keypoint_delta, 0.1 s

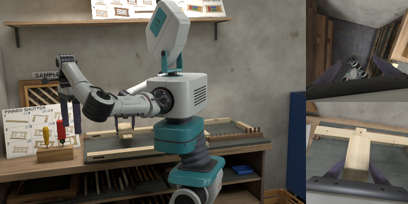R -195 516 1841, -7 88 46, 98 -1 18, 88. L -337 314 1173, 0 100 0, -57 0 82, 128. Base. Camera 620, -1 19 98, 100 4 0

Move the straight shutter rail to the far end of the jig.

R446505472505499501485502500 L500500499501501501501501501 B500500500
